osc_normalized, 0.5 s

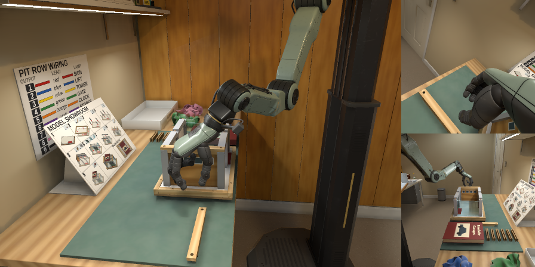R 511 530 167, -1 2 -100, 98 18 -1, 33, tips 19 30 149, 31 82 150, 8 82 150, -13 49 80. Base. Camera 431 1238 581, 7 -93 -36, -100 -6 -3

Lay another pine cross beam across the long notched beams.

[-0.058, 0.184, -0.483, -0.026, -0.008, -0.336, 0.43, 0.000, 0.000, 0.000, 0.000, 0.000, 0.000, 0.000, 0.000, 0.000, 0.000, 0.000, 0.000, 0.000, 0.000, 0.000]
